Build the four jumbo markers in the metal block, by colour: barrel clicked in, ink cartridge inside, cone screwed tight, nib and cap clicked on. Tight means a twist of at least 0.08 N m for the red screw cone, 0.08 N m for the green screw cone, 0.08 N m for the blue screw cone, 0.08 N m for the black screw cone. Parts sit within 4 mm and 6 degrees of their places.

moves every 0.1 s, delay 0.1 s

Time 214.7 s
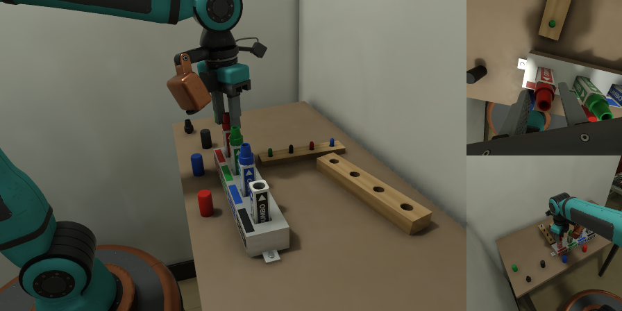C529 R489577410500600500563500423040

R494468508500494500500
R488462519500487500500
R478468536500476500500
R470480550500466500500
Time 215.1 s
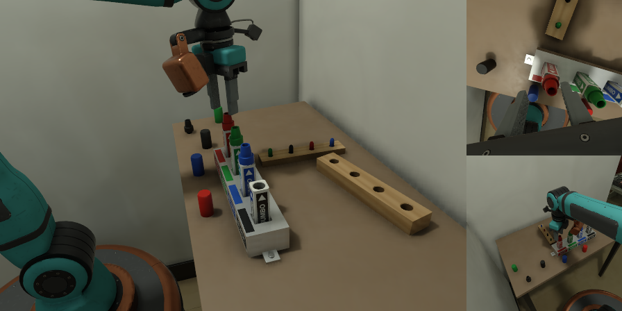C529 R487568414500600500570500428046

R466494559500459500500
R464502561500454500500
R464508561501451501500
R464513559501449501500
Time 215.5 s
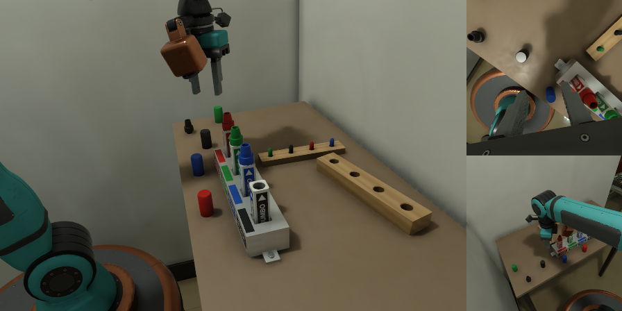C529 R475566435501600499596499472046

R465518558501449501500
R466523557501449500500
R467530555501450500500
R469537551501453500500
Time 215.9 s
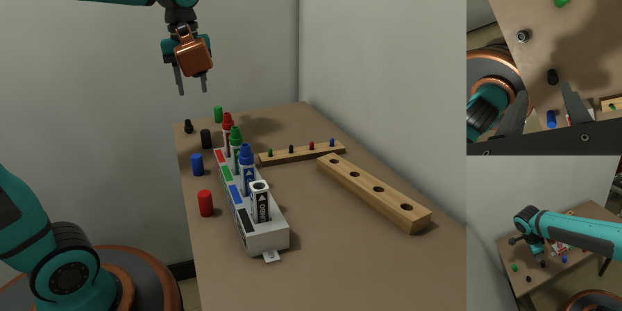C529 R466572451500600499598500522046

R474542542501459501500
R480543532501466501500
R487538520501476500500
R493530511501484500500
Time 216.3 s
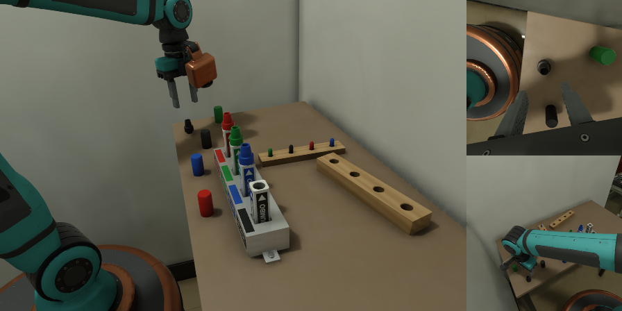C529 R458586465500600499577500564046

R496518504500491500500
R498508501
hold
hold
